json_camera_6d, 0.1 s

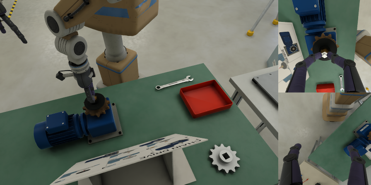R -505 -231 715, 6 63 77, 84 39 -38, 126, tips 0 -74 146, 0 74 147. L -181 13 694, 6 63 77, -19 -75 63, 12, tips 0 14 145, 0 -14 146. Base. Camera 718, -6 -63 -77
{"right": {"position": [-0.505, -0.231, 0.715], "rotation": [0.544, -0.671, 0.504, 0.837, 0.392, -0.382], "gripper": 0.126, "thumb": [0.000, -0.074, 0.146], "index": [0.000, 0.074, 0.147]}, "left": {"position": [-0.181, 0.013, 0.694], "rotation": [-0.979, 0.186, -0.079, -0.193, -0.750, 0.632], "gripper": 0.012, "thumb": [0.000, 0.014, 0.145], "index": [0.000, -0.014, 0.146]}, "base": [0.000, 0.000, 0.000]}

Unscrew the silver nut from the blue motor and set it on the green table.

{"right": {"position": [-0.505, -0.230, 0.715], "rotation": [0.544, -0.670, 0.505, 0.837, 0.392, -0.382], "gripper": 0.126, "thumb": [0.000, -0.074, 0.146], "index": [0.000, 0.074, 0.147]}, "left": {"position": [-0.181, 0.013, 0.694], "rotation": [-0.829, 0.463, -0.315, -0.556, -0.620, 0.553], "gripper": 0.000, "thumb": [0.000, 0.000, 0.139], "index": [0.000, 0.006, 0.136]}, "base": [0.000, 0.000, 0.000]}
